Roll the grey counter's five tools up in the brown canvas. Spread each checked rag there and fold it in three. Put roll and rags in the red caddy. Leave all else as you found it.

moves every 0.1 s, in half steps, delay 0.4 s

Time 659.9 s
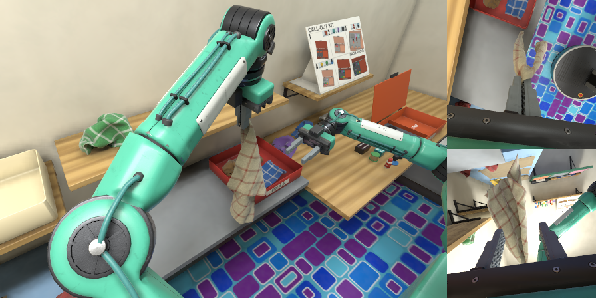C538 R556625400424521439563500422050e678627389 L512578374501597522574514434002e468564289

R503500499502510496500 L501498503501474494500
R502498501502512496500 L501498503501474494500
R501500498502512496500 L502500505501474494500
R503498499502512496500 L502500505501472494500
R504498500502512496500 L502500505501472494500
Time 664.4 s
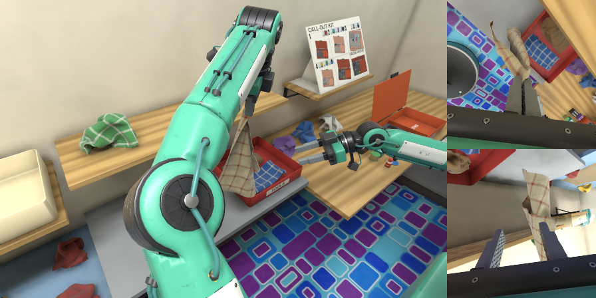C538 R559627403409540507492499400050e697622374 L517580392498597524527477594002e486558296

R496500495499512497500 L503498504501472494500e517498507
R496500495501512498500 L501500503501472494500
R496500495501512498500 L503500504501474494500
R496500495500512500500 L503498504501474494500
R496500495500512500500 L502498505501474494500
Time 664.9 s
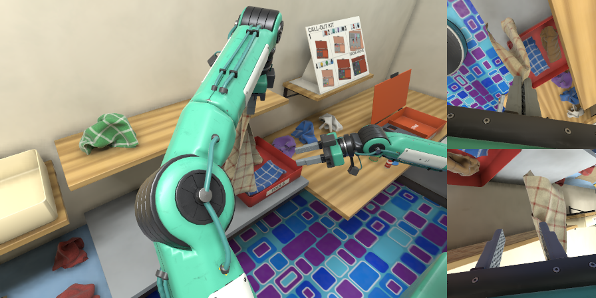C538 R558628403411542518480499402050e695622375 L518581395498597524498476597002e489558298

R496500495501510498500 L502498505501476494500
R497498496501510498500 L503500504501478494500
R497498496500508500500 L501500503501478494500
R497498496500506500500 L501498503500478496500
R497498496501506498500 L501498503502480496500e517500507
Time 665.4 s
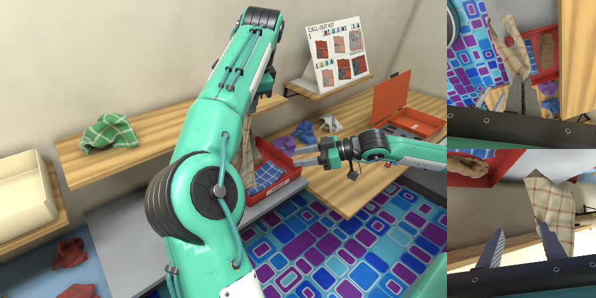C538 R557629403414543527470500405050e694622376 L518581397497597524474476594002e492558299

R500498496501506498500 L502500501502480496500
R498498495 L502498501500482496500
L502498501500484496500
L501500503502484496500
L500498500502486496500
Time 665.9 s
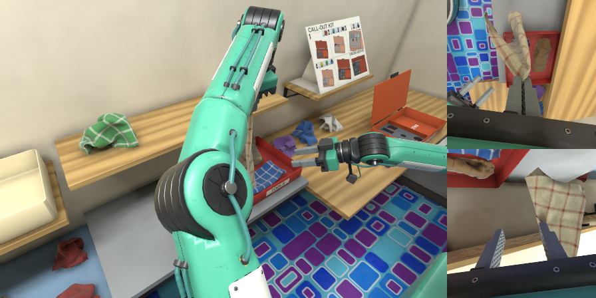C538 R556629403416544533463500407050e693621378 L519581399497597524454477586002e494558300

R499498497500502500500 L499498497501492498500
hold
hold
hold
hold
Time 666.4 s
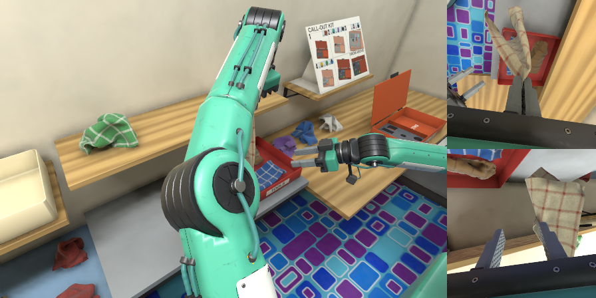C538 R556629402417544535462500408050e692621378 L519582400497597525440478577002e496558301

hold
hold
hold
hold
hold
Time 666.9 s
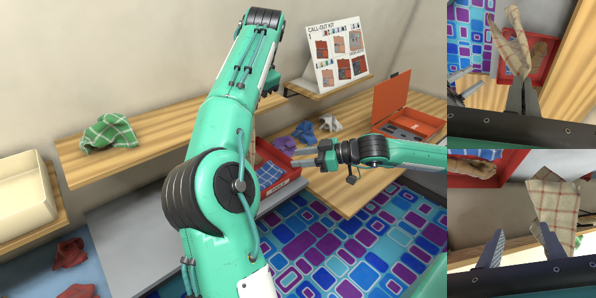C538 R556629403417544535461500408050e692621379 L519582400497597525440478577002e496558301

hold
hold
hold
hold
hold
